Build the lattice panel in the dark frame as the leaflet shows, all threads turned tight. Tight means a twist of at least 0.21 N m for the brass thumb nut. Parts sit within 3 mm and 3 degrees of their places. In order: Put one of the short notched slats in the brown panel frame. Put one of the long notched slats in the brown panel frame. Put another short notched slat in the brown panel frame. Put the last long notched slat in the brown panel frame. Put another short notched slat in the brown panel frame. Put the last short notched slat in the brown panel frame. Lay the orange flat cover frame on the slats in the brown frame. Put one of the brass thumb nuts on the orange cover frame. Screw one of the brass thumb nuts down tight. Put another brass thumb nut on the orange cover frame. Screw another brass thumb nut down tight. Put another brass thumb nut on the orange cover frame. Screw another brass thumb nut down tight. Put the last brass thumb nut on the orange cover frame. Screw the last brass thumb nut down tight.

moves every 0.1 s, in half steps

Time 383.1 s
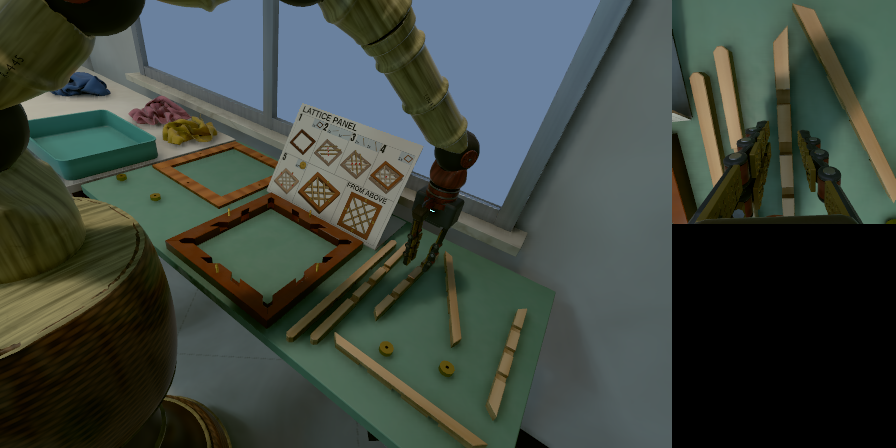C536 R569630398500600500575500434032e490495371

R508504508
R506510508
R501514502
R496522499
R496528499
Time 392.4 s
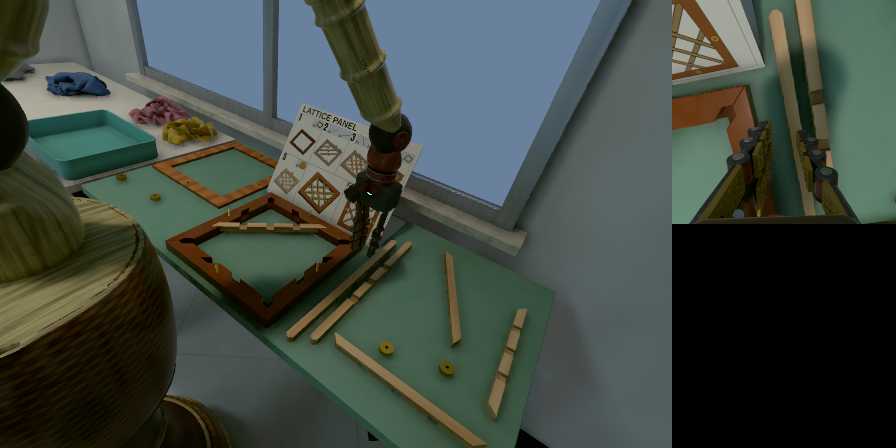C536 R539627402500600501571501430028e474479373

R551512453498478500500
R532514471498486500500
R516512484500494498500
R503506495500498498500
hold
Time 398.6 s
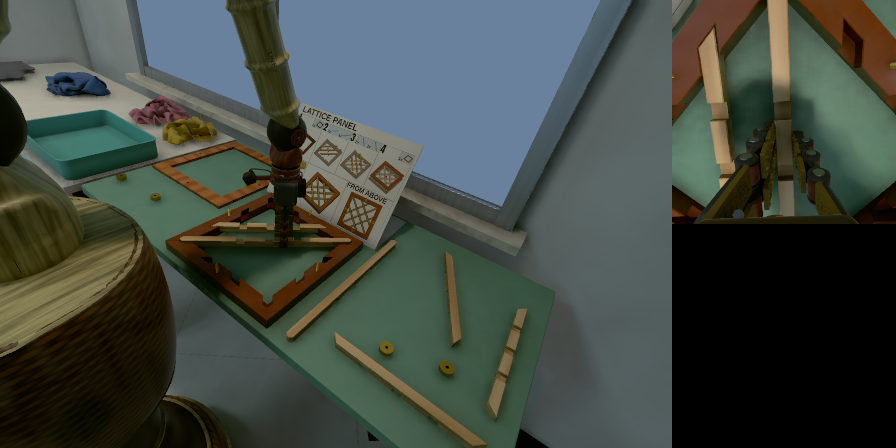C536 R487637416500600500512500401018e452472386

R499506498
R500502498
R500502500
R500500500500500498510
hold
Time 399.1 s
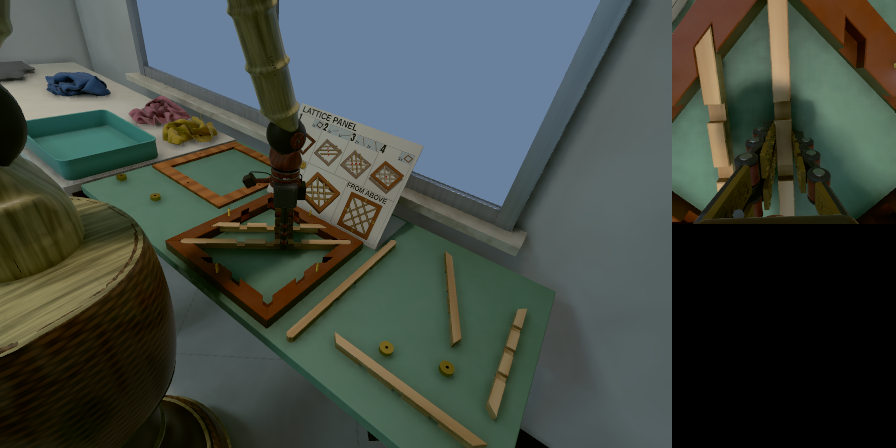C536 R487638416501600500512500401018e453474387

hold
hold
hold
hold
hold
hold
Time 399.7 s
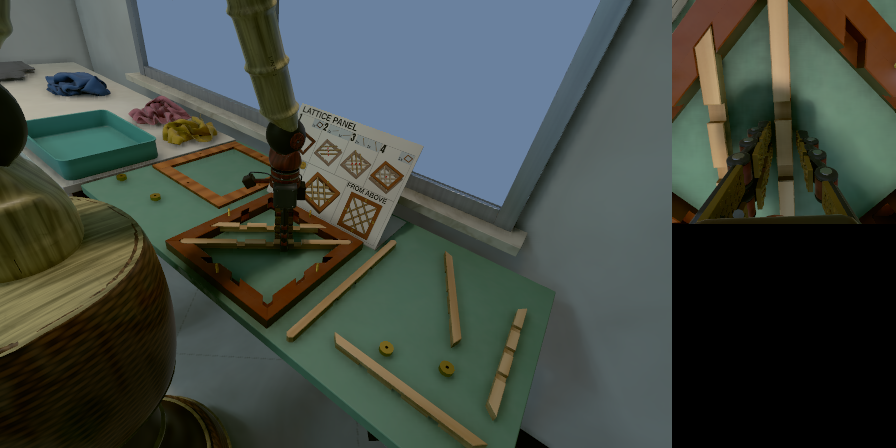C536 R487638416501600500512500401028e453474387

R498484500502500500504
R500470498
R510452492500506500500
R524444485500514500500
R549448475500528500500
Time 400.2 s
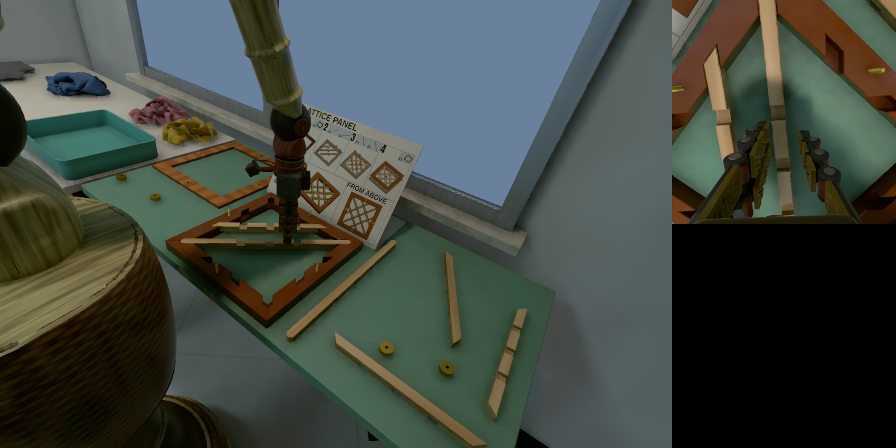C536 R490629414501600501506501400032e450468383

R575460465500540502500
R597478456500550502500
R611492451500558500500
R614498446500560500500
R612498441500562500500
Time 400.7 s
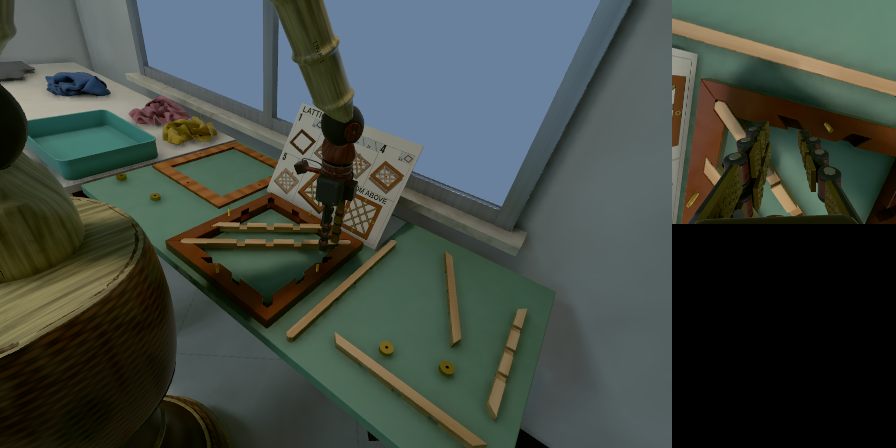C536 R517626403499600501460501409032e461470375

R611498437500562498500
R605498434499562498500
R602498429499560498500
R599498424498560500500
R598498419498562500500
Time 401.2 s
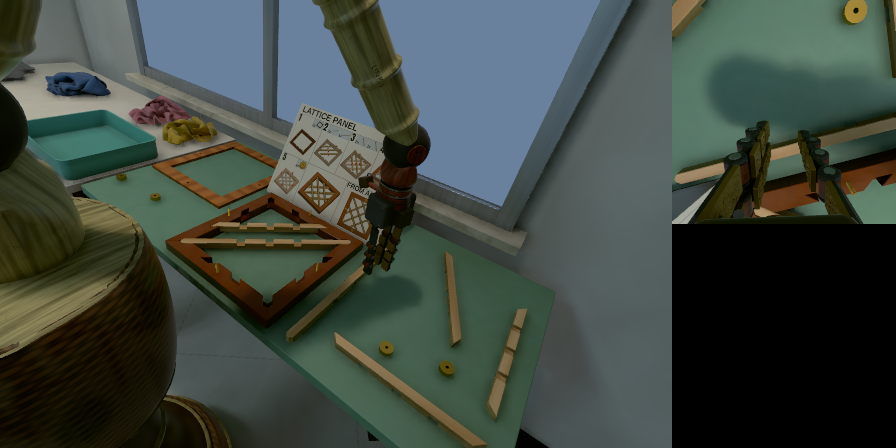C536 R544626385499600501418500443032e475477365

R598496419499562498500
R596498421499560498500
R596498421500560498500
R598498421500562498500
R598498419499562498500
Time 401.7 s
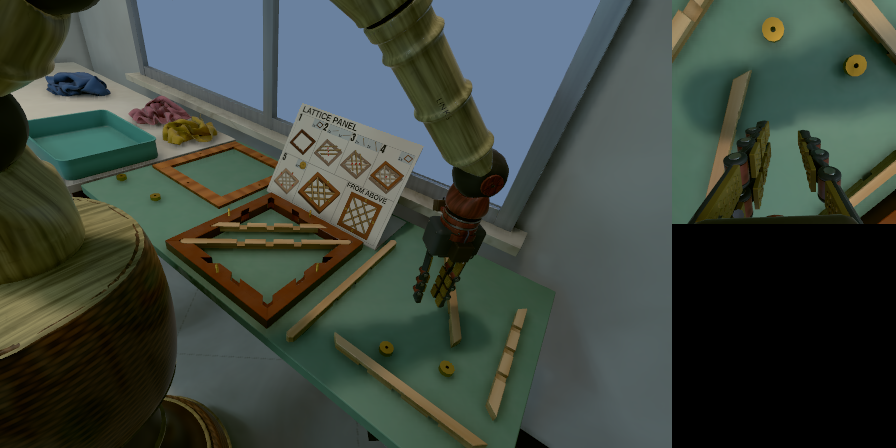C536 R569626365499600501400499494032e488488354

R598498421499560498500
R596498421499560498500
R596498423499560498500
R593500424499558498500
R580506435500550498500
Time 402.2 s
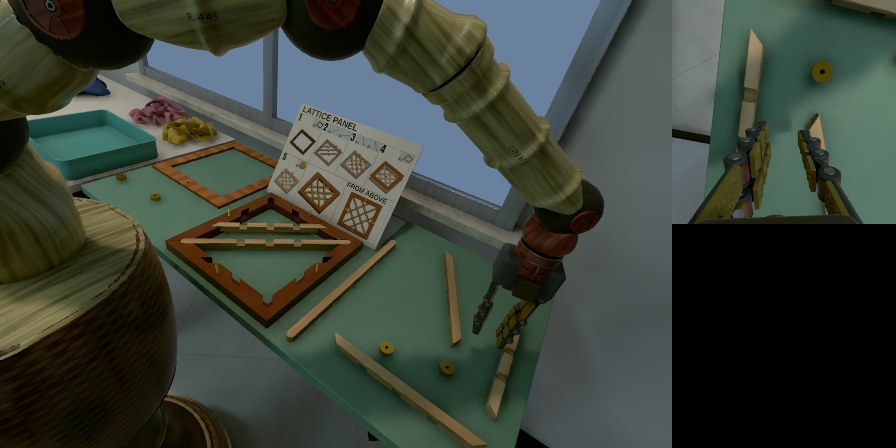C536 R594627345499600501411499545032e501505344

R563512448500540498500
R537514466499526498500
R518510484499514498500
R505504495499506498500
hold
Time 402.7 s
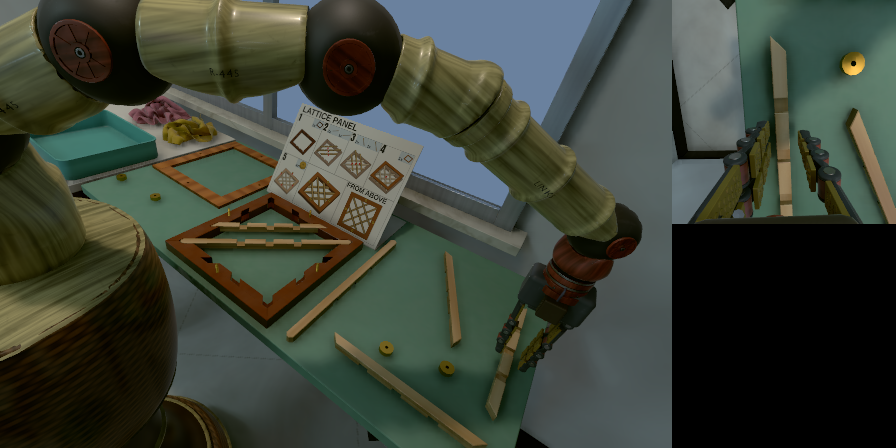C536 R602631339500600501420499560032e506517340

hold
hold
R500512500
R502528500
R500542502
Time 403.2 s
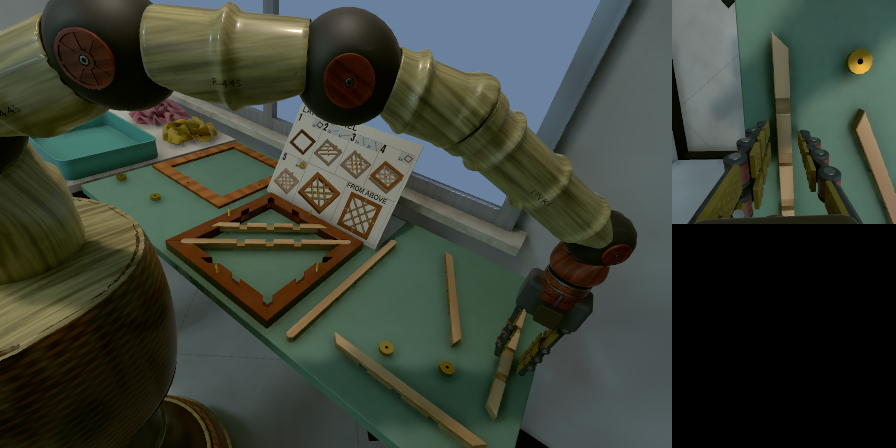C536 R603635339500600500420500559032e507520340

R500542500500500500477
R498526500
R496510499
hold
R494496500
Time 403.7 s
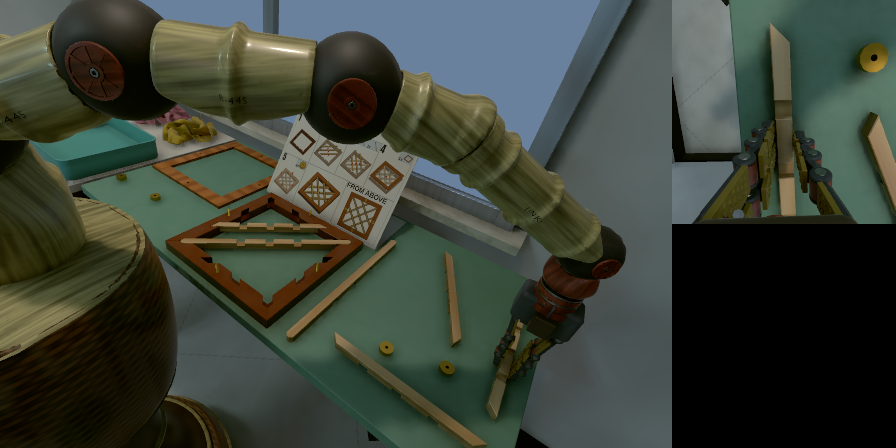C536 R603640339500600500420500559018e508525340

hold
hold
hold
hold
R498484500
R496468501
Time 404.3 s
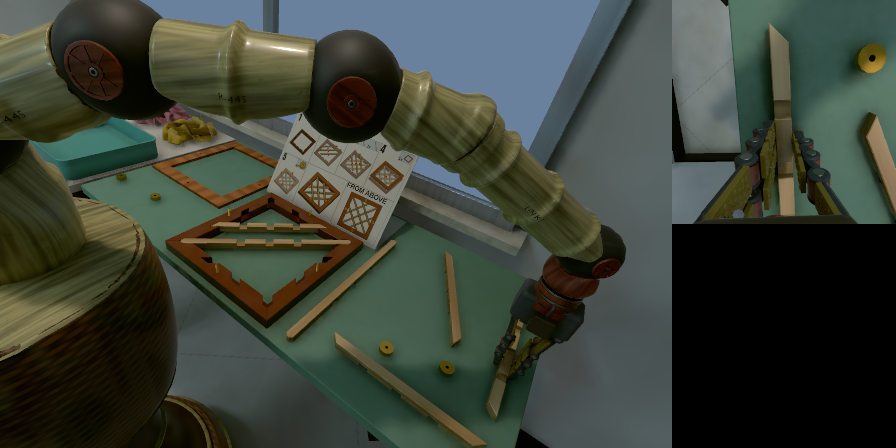C536 R603639339500600500420500559018e508524340

R489444503500496498500
R477430511500490500500
R457432524500476500500
R435446537500464500500
R411468552500450500500
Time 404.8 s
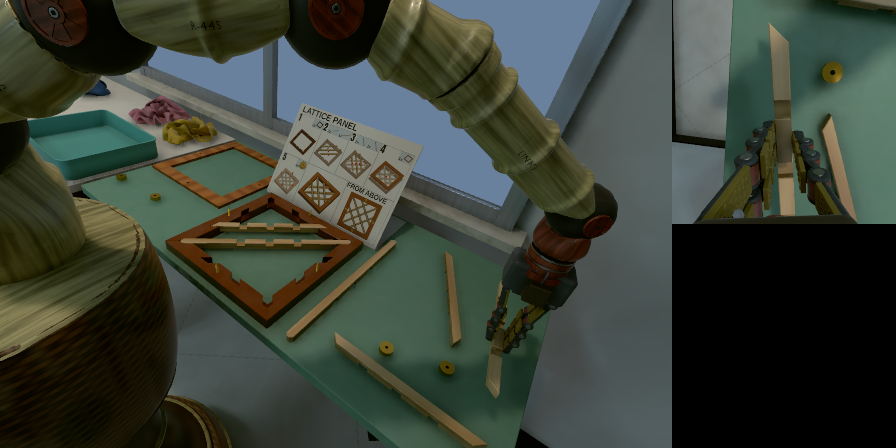C536 R593625345501600500410501543018e501506342

R396484561500442502500
R389496565500438502500
R389496565500436502500
R387496565501436502500
R387496565501436502500
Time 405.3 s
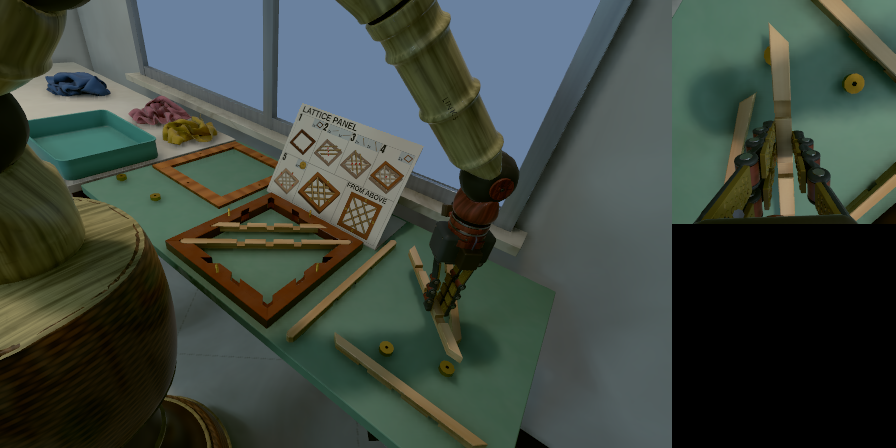C536 R566625362501600500401501488018e488487351

R387498567500436502500
R388498567500436502500
R387498566500436502500
R389496565501436502500
R387496565501438502500
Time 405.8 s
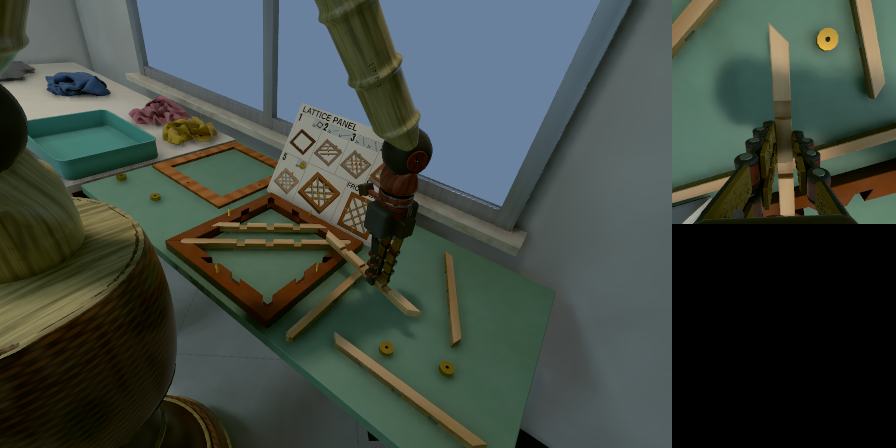C536 R537625378501600500423500437018e473475360

R389496565500438502500
R388496567500436502500
R388498567501436502500
R388498567501436502500
R390498561501436502500
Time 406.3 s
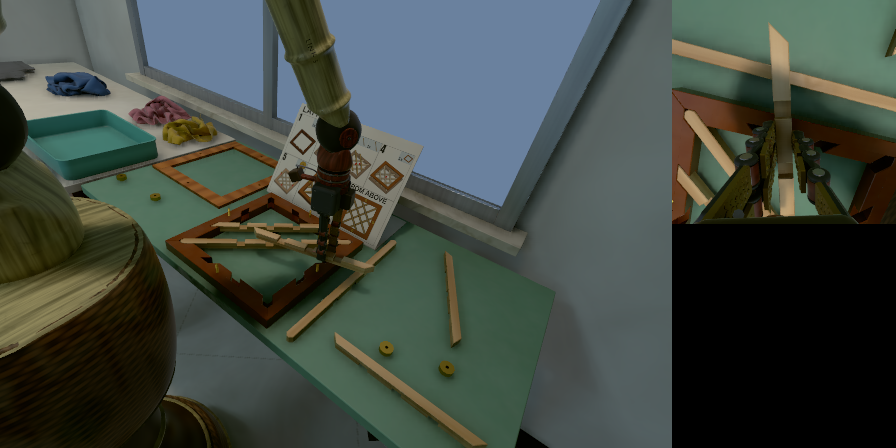C536 R509625395500600499469500405018e459468369

R396500546502438500500
R404508528502444500500
R424518508500454502500
R446526495500466502500
R473528491501480502500
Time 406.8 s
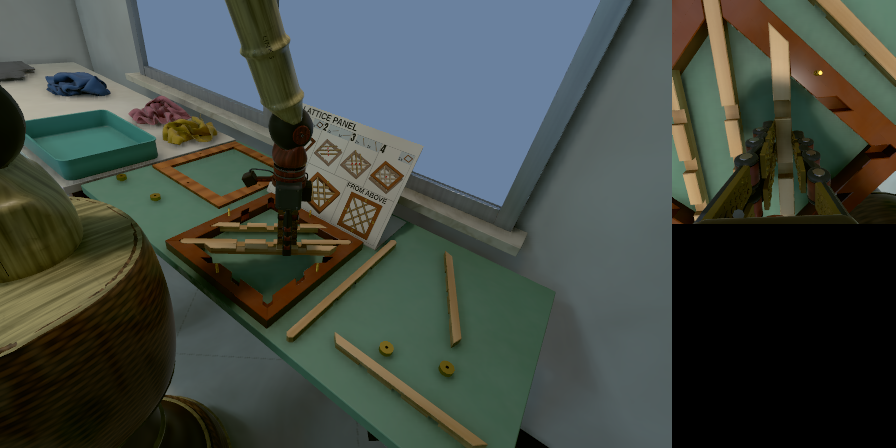C536 R489629399500600500510500400018e451466374

R488524491502492500500
R498514493500498500500
hold
R498496500
R498496500500500500500
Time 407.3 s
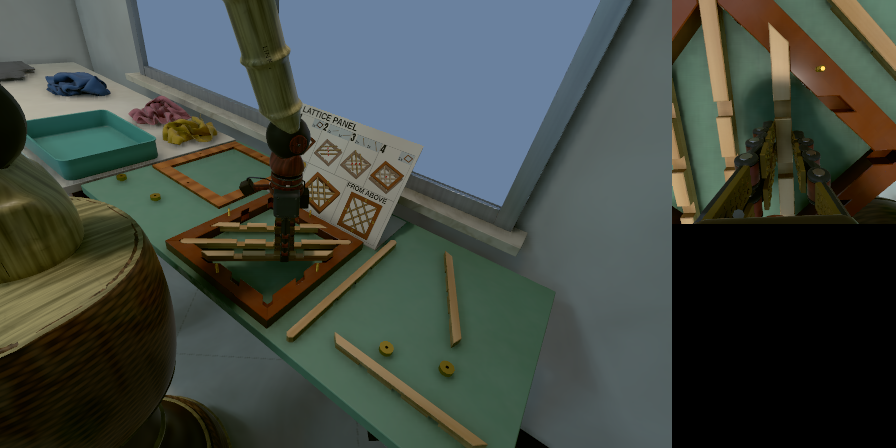C536 R489632398500600500512500401018e452468375

R498496500
hold
R498498500
R498502500
R496506499
R497508497
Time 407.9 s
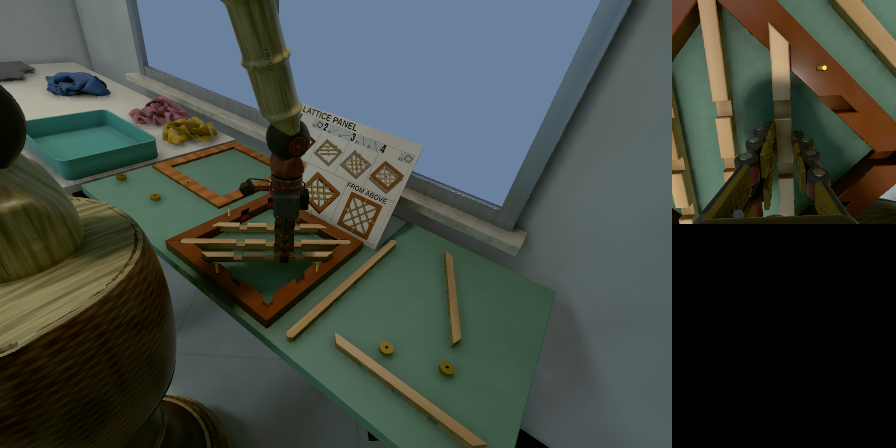C536 R489634398500600500512500401018e453468375

R499508498
R498508500
R498508500
R498508500
R498508500
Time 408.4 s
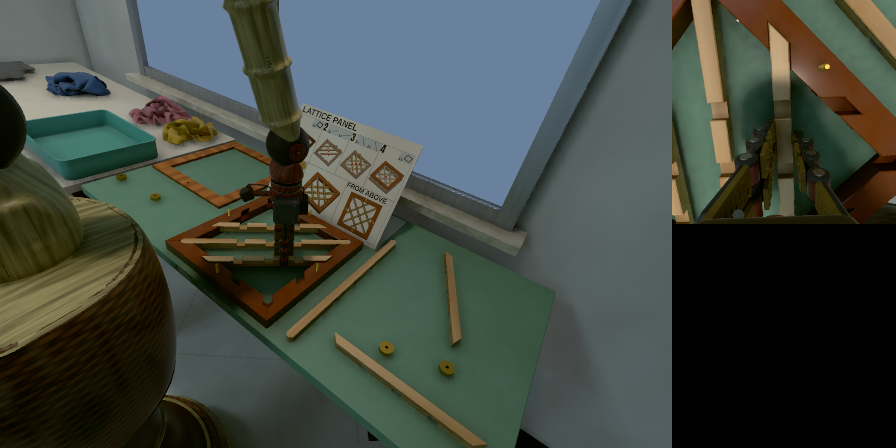C536 R489637398500600500512500401018e454470376

R498506500
R498504500
hold
R499500498500500500510
hold
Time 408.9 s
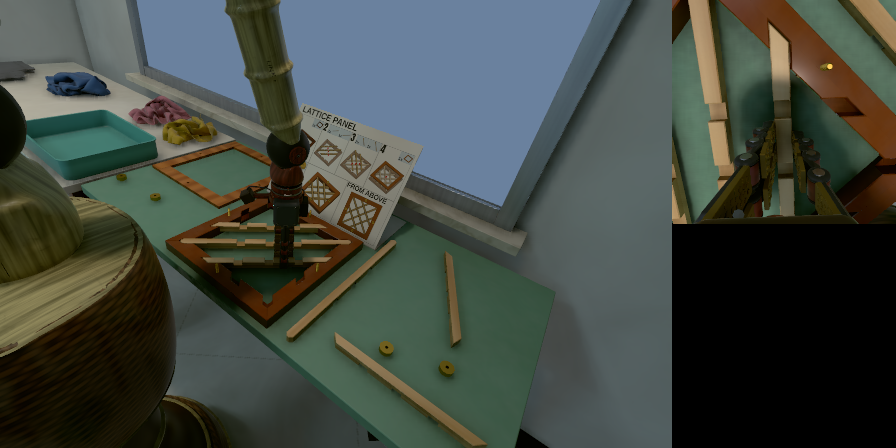C536 R489638398500600500512500401018e455472377

hold
hold
hold
hold
R498498500
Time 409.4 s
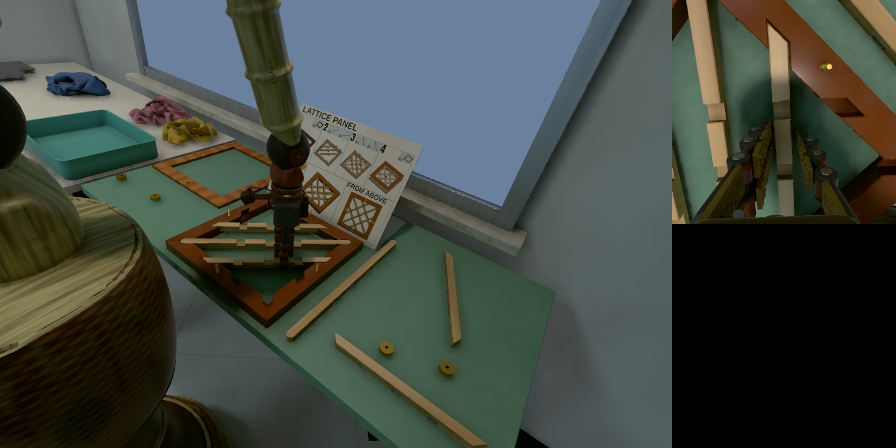C536 R489638398500600500512500401028e456472377

hold
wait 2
R498482500500500498504
R500468500
R511452505500494500500
R525446508500486500500
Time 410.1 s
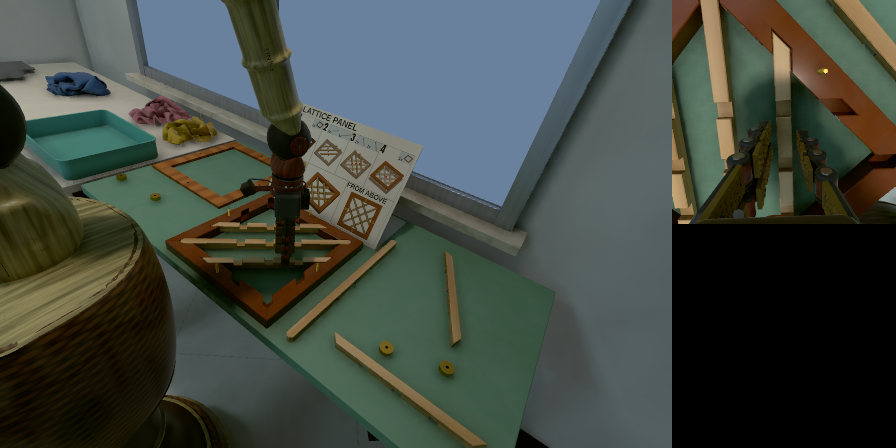C536 R490632399500600500515500401028e453468375

R552448515500474500500
R577462515500462500500
R601480507500452502500
R615494494500444500500
R620500481500442500500
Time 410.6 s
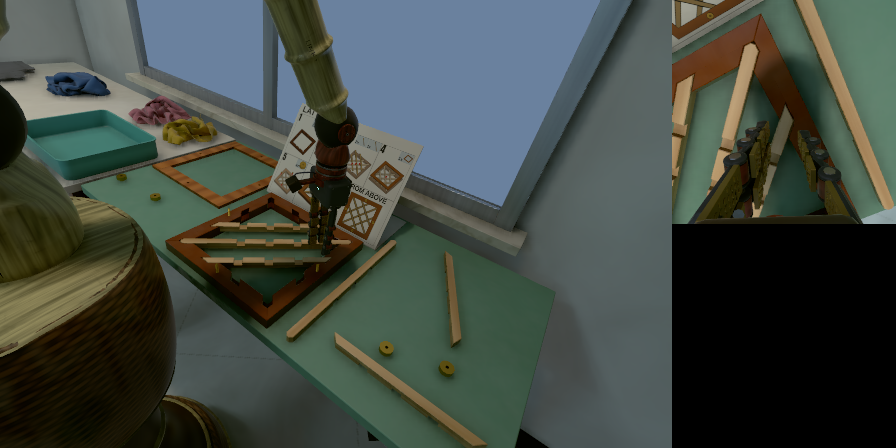C536 R513626401499600500551501414032e459469373

R616504471500444498500
R599508473500452498500
R578514478499460498500
R549514487499474496500
R525512492499486496500
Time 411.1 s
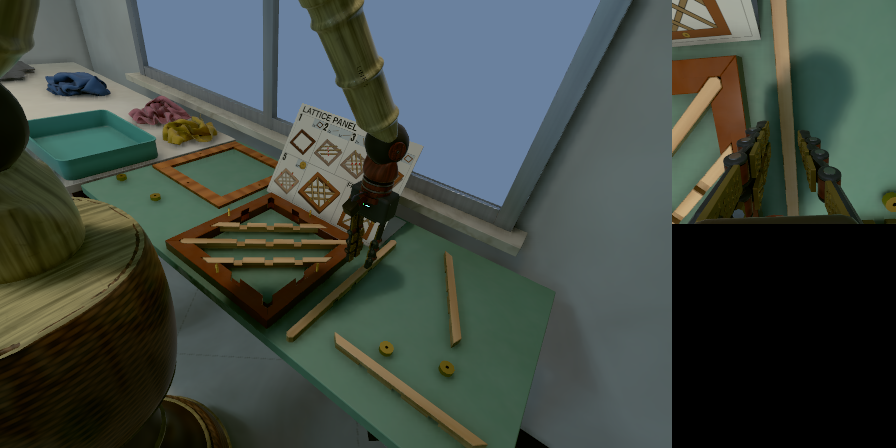C536 R534630396499600500577501436032e472478370

R507506496
R500500498500498498500
hold
hold
R498512501
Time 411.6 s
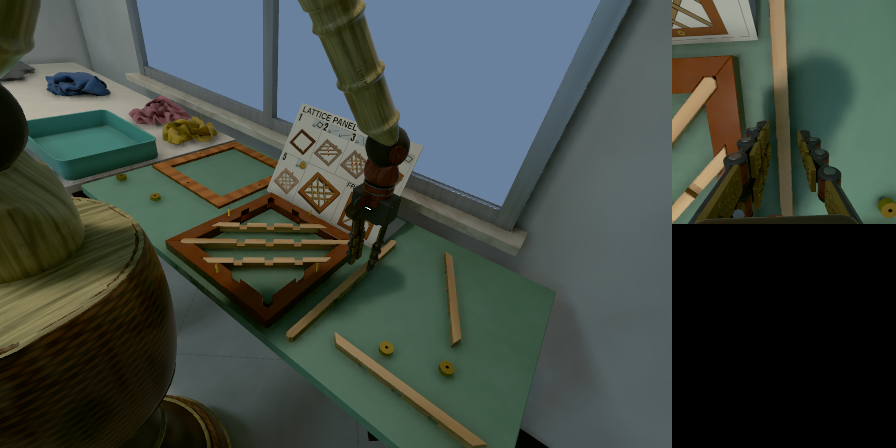C536 R535631395500600500578500438032e473479370

R496528501
R496544501
R498544500500500500477
R498530500
R496510499
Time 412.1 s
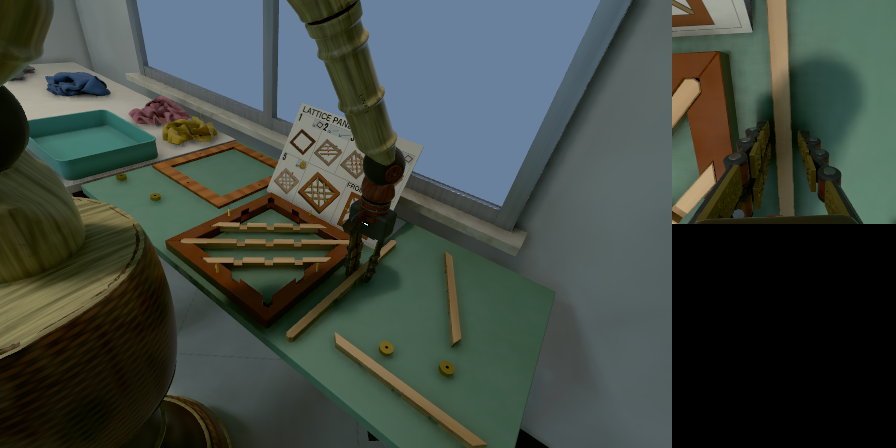C536 R535640396500600500578500438032e478486372

R496498499
hold
hold
hold
hold
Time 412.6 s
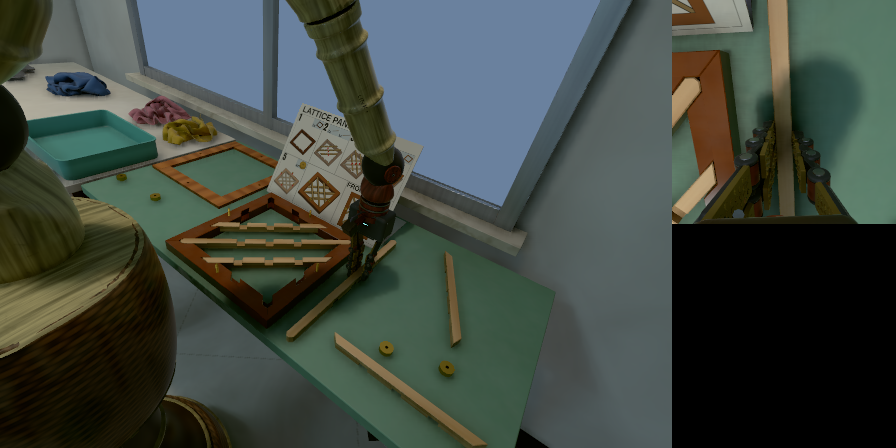C536 R535640395500600500578500438018e478486372

hold
R498484500
R498468500
R493446494
R485434486
R473436468
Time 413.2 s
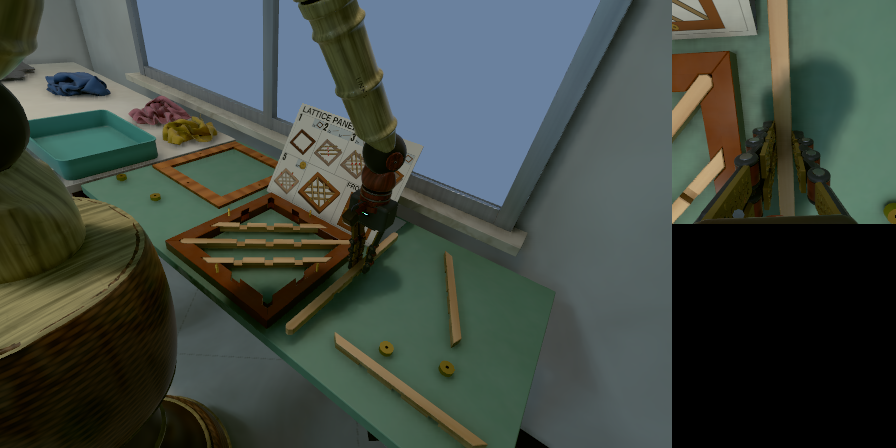C536 R534632394500600500578500438018e473479370

R459448449
R442468428
R432484419
R425494430498496501500
R424498456498490501500
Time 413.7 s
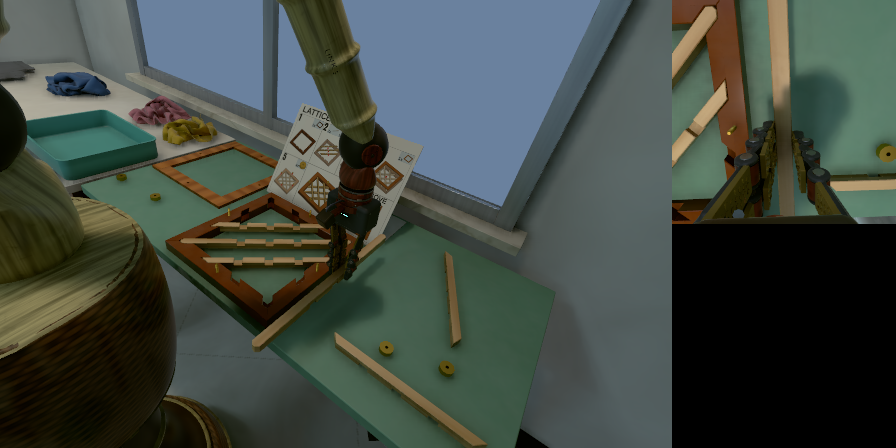C536 R520625378500600501579500438018e463468360

R428498499498480501500
R427498537498472501500
R431496569500464500500
R429496587500460500500
R429496594502460500500
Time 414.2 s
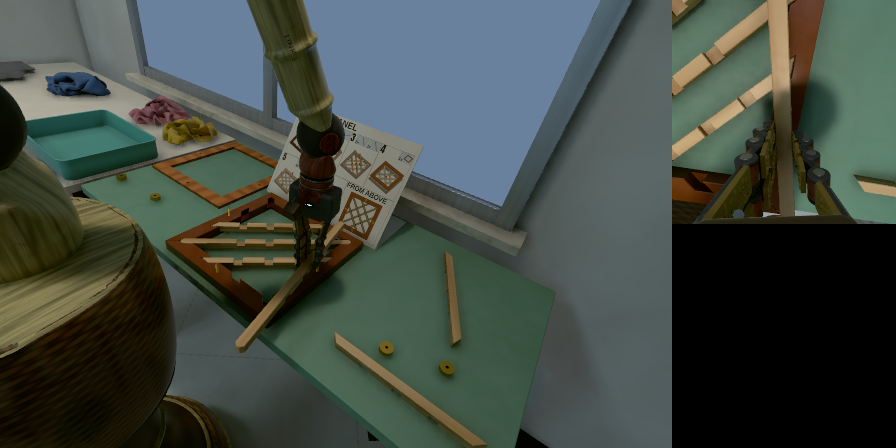C536 R502625388501600499592499460018e454465366

R431496596502460500500
R431496596501458502500
R431498596501458502500
R433502595501460502500
R437508587502464500500
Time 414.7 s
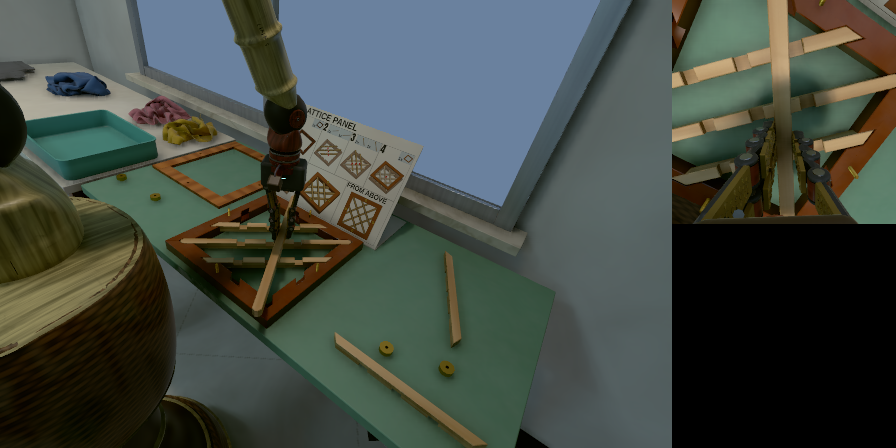C536 R485625412500600499600500495018e445464379

R450518570502472500500
R465526549502480500500
R481528526501488502500
R493524511
R498514501502498500500
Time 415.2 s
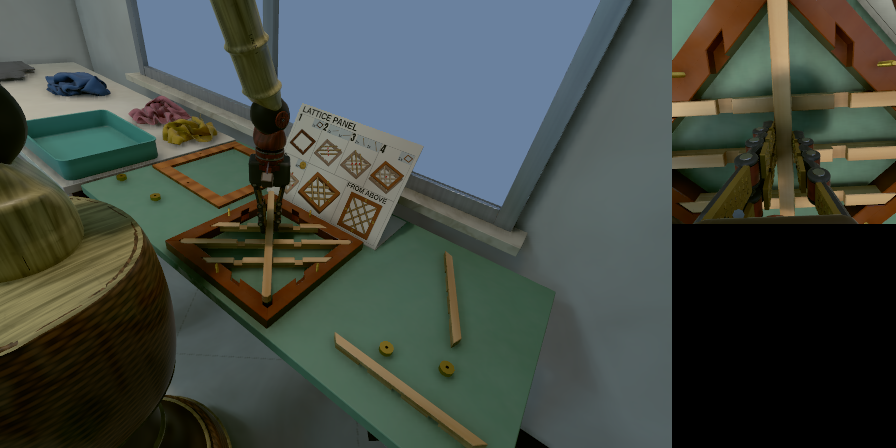C536 R477632423500600499599500512018e444469388

hold
hold
hold
hold
hold
hold
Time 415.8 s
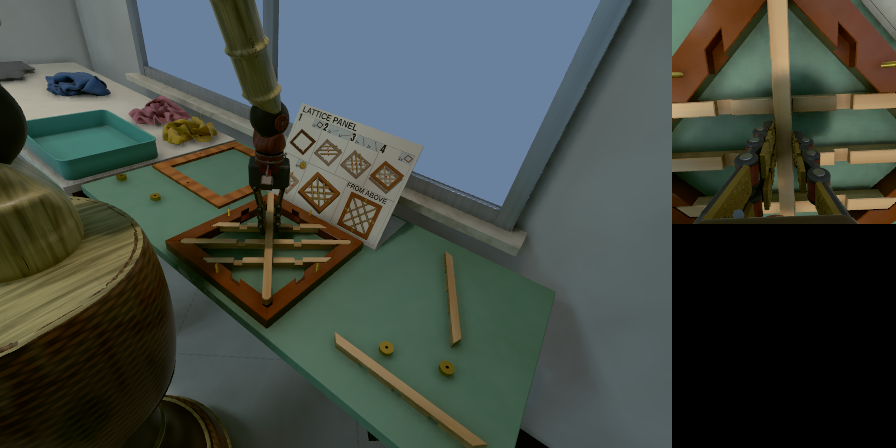C536 R477633423500600500599500512018e444470388

R502498499
hold
hold
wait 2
R498500500
R498506501
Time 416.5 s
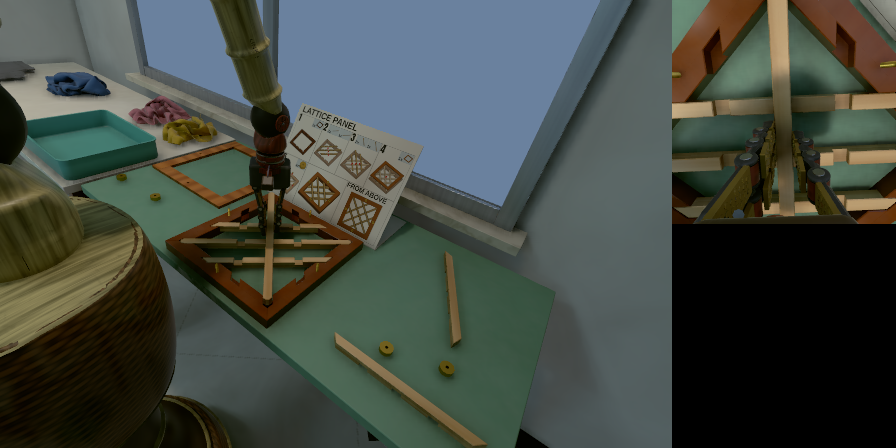C536 R477633423500600500599500512018e445470389

R498510501
R500508500
R500508498
R500508498
R499508498
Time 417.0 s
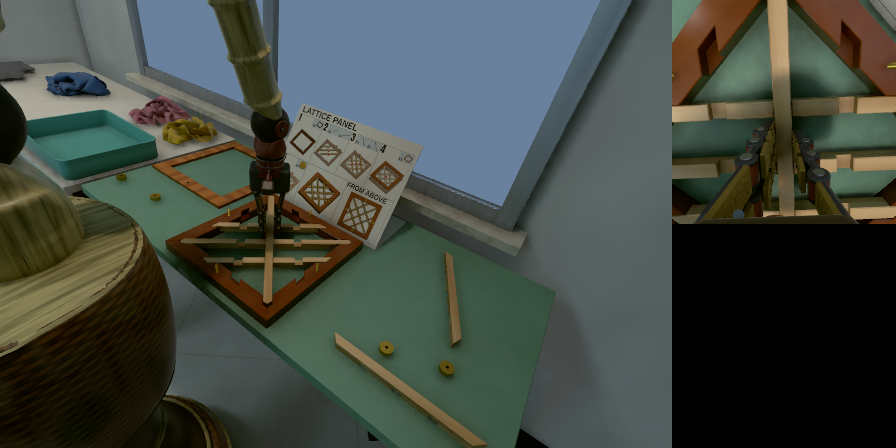C536 R477636424500600500599500512018e446472390

R499508498
R499506498
R500504498
hold
R499500498500500500510
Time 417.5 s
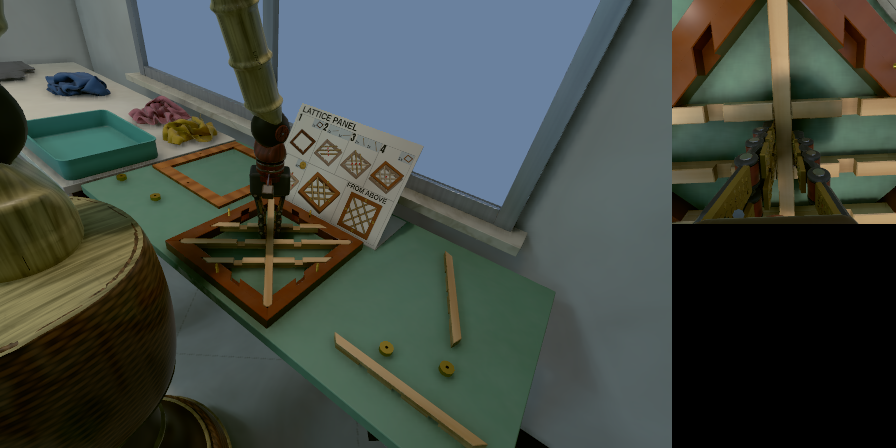C536 R477638423500600500599500512018e447474391

hold
R498500500
hold
hold
hold
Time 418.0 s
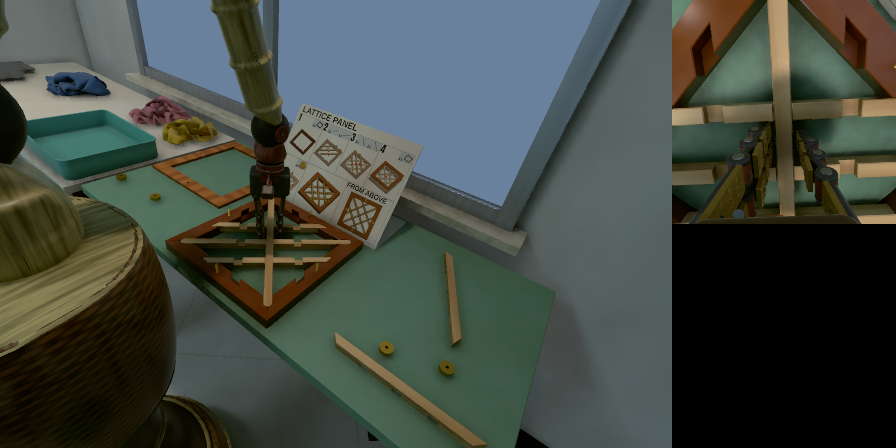C536 R477639424500600500599500512028e447474391

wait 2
R500498498
R500496498500500500504
R499486498
R499470498
R503448497
R512432495
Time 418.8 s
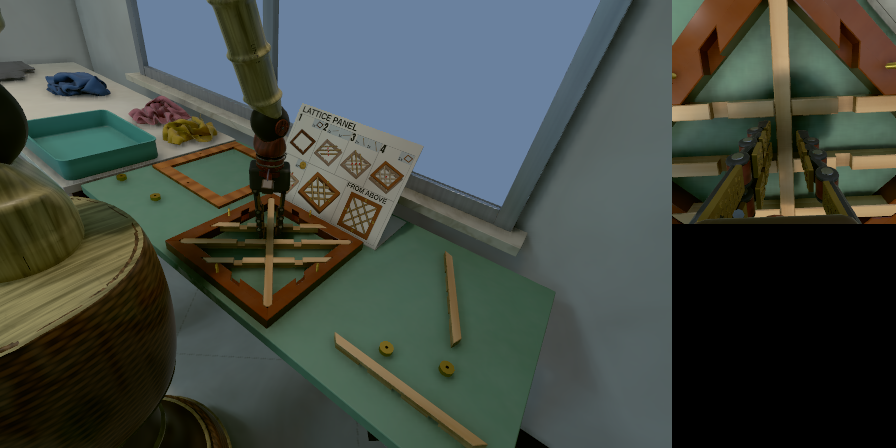C536 R477634423500600500599500512031e445470389

R531430491500504500500
R551442484500506500500
R580464479500508500500
R597484473500508500500
R609496469500510500500
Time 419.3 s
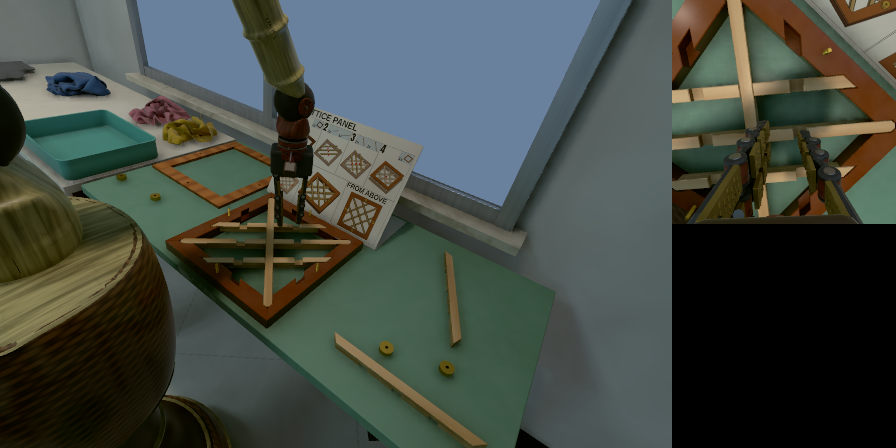C536 R492622420500600500600500507032e448466381

R613496468500510500500
R611498468498510500500
R613496468499510498500
R611498470499510498500
R613498470500510498500
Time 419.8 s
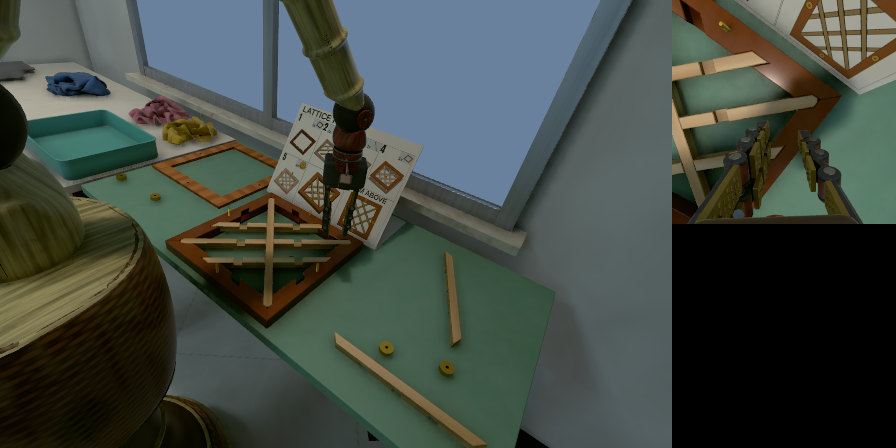C536 R522622412499600500600501498032e463472377

R611498470500510498500
R611498470499510498500
R609498469499510498500
R611498470499510498500
R611496470500510498500
